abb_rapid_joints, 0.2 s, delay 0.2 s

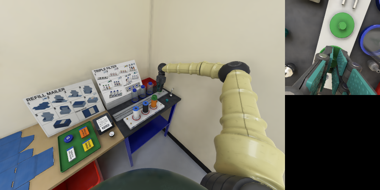R joints 108 48 56 79 106 73 -87, 864 -427 887, 1 0 -100, 93 37 1, 10. Torso joints 605. Base. Head -16 39. Camera 133 -25 1465, 75 -22 -63, -28 -96 0
MoveAbsJ [108.2,48.1,56.0,78.8,106.3,72.7,-86.8], vmax, fine, tool0;
g_MoveTo 10.3;
Set_torso [605.0];
Set_base [0.0,0.0,0.0];
Set_head [-16.4,38.9];

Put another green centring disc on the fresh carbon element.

MoveAbsJ [115.0,50.0,56.3,88.8,106.5,76.7,-79.2], vmax, fine, tool0;
g_MoveTo 6.4;
